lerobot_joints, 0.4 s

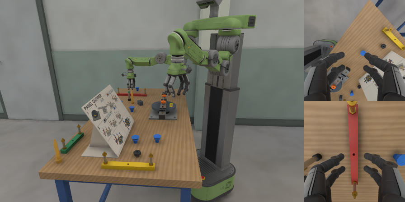R joints 46 25 63 2 145 109 -135, 461 -589 84, 0 0 -100, -59 -81 0, 48, tips 19 -32 147, 18 32 147, -18 32 147, -18 -32 147. L joints 17 35 69 14 105 165 -88, 595 354 296, 0 -1 -100, 100 7 0, 48, tips 18 32 147, 18 -32 147, -18 -32 147, -18 32 147. Torso joints 763. Base. Camera 1126 1099 572, -44 -84 -33, -88 47 -2
{"right_j1.pos": 46.1, "right_j2.pos": 24.6, "right_j3.pos": 63.0, "right_j4.pos": 2.3, "right_j5.pos": 145.0, "right_j6.pos": 109.2, "right_j7.pos": -135.0, "right_grip.pos": 38, "right_thumb_x.pos": 18.5, "right_thumb_y.pos": -32.0, "right_thumb_z.pos": 146.8, "right_index_x.pos": 18.4, "right_index_y.pos": 31.8, "right_index_z.pos": 146.7, "right_middle_x.pos": -18.4, "right_middle_y.pos": 32.0, "right_middle_z.pos": 146.8, "right_ring_x.pos": -18.4, "right_ring_y.pos": -32.2, "right_ring_z.pos": 146.8, "left_j1.pos": 17.2, "left_j2.pos": 34.6, "left_j3.pos": 69.4, "left_j4.pos": 14.2, "left_j5.pos": 105.0, "left_j6.pos": 165.2, "left_j7.pos": -88.2, "left_grip.pos": 38, "left_thumb_x.pos": 18.1, "left_thumb_y.pos": 31.8, "left_thumb_z.pos": 146.6, "left_index_x.pos": 18.4, "left_index_y.pos": -32.1, "left_index_z.pos": 146.9, "left_middle_x.pos": -18.4, "left_middle_y.pos": -31.9, "left_middle_z.pos": 146.7, "left_ring_x.pos": -18.4, "left_ring_y.pos": 31.9, "left_ring_z.pos": 146.5, "t1.pos": 762.9, "forward.pos": 0.0, "left.pos": 0.0, "turn_left.pos": 0.0}

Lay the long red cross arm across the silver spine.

{"right_j1.pos": 46.0, "right_j2.pos": 24.7, "right_j3.pos": 60.0, "right_j4.pos": 3.4, "right_j5.pos": 146.2, "right_j6.pos": 106.8, "right_j7.pos": -133.8, "right_grip.pos": 38, "right_thumb_x.pos": 18.5, "right_thumb_y.pos": -32.1, "right_thumb_z.pos": 146.8, "right_index_x.pos": 18.4, "right_index_y.pos": 32.3, "right_index_z.pos": 146.7, "right_middle_x.pos": -18.4, "right_middle_y.pos": 32.1, "right_middle_z.pos": 146.7, "right_ring_x.pos": -18.4, "right_ring_y.pos": -32.3, "right_ring_z.pos": 146.8, "left_j1.pos": 17.2, "left_j2.pos": 34.4, "left_j3.pos": 69.6, "left_j4.pos": 14.3, "left_j5.pos": 105.0, "left_j6.pos": 165.2, "left_j7.pos": -88.2, "left_grip.pos": 38, "left_thumb_x.pos": 18.1, "left_thumb_y.pos": 31.9, "left_thumb_z.pos": 146.6, "left_index_x.pos": 18.4, "left_index_y.pos": -32.2, "left_index_z.pos": 146.9, "left_middle_x.pos": -18.4, "left_middle_y.pos": -32.0, "left_middle_z.pos": 146.6, "left_ring_x.pos": -18.4, "left_ring_y.pos": 32.5, "left_ring_z.pos": 146.5, "t1.pos": 762.9, "forward.pos": 0.1, "left.pos": 0.0, "turn_left.pos": 0.0}
